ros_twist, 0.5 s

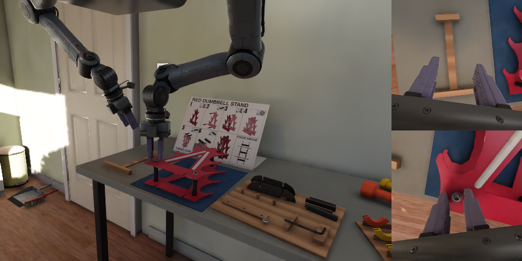R 211 84 103, 0 0 -100, 46 -89 0, 24. L 285 287 174, 45 -12 -89, -26 -97 0, 53. Base. Camera -415 -477 400, 82 52 -24, 54 -84 4

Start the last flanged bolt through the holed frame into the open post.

right_twist: {linear: {x: -0.005, y: -0.080, z: 0.044}, angular: {x: 0.01, y: 0.01, z: -0.05}}
right_gripper: {position: 0.024}
left_twist: {linear: {x: 0.000, y: 0.000, z: 0.000}, angular: {x: 0.00, y: 0.00, z: 0.00}}
left_gripper: {position: 0.053}
cmd_vel: {linear: {x: 0.000, y: 0.000}, angular: {z: 0.000}}
